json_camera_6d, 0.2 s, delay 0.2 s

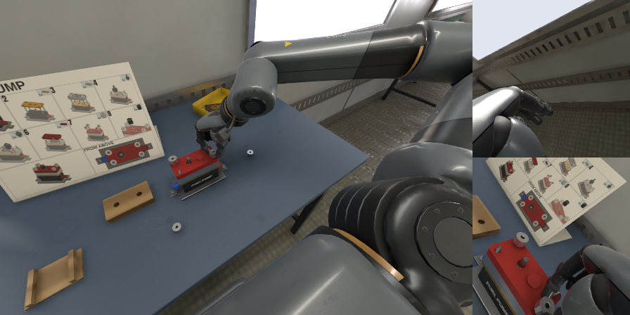R -61 -20 479, 1 67 74, -81 -43 40, 5, tips 16 31 123, 25 62 125, 6 45 64, -14 43 56. L -620 294 103, -1 67 74, 97 17 -14, 96, tips 17 13 122, 29 -106 123, 6 -107 125, -18 -107 121. Base. Camera 1284, 0 -67 -74
{"right": {"position": [-0.061, -0.020, 0.479], "rotation": [-0.586, 0.603, -0.541, -0.810, -0.431, 0.397], "gripper": 0.005, "thumb": [0.016, 0.031, 0.123], "index": [0.025, 0.062, 0.125], "middle": [0.006, 0.045, 0.064], "ring": [-0.014, 0.043, 0.056]}, "left": {"position": [-0.620, 0.294, 0.103], "rotation": [0.226, -0.722, 0.655, 0.974, 0.174, -0.144], "gripper": 0.096, "thumb": [0.017, 0.013, 0.122], "index": [0.029, -0.106, 0.123], "middle": [0.006, -0.107, 0.125], "ring": [-0.018, -0.107, 0.121]}, "base": [0.000, 0.000, 0.000]}

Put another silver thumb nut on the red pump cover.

{"right": {"position": [-0.061, -0.018, 0.480], "rotation": [-0.585, 0.604, -0.541, -0.811, -0.430, 0.397], "gripper": 0.000, "thumb": [0.021, 0.050, 0.117], "index": [0.023, 0.044, 0.118], "middle": [0.006, 0.044, 0.064], "ring": [-0.013, 0.043, 0.056]}, "left": {"position": [-0.620, 0.294, 0.103], "rotation": [0.226, -0.722, 0.655, 0.974, 0.174, -0.144], "gripper": 0.096, "thumb": [0.017, 0.013, 0.122], "index": [0.029, -0.106, 0.123], "middle": [0.006, -0.107, 0.125], "ring": [-0.018, -0.107, 0.121]}, "base": [0.000, 0.000, 0.000]}
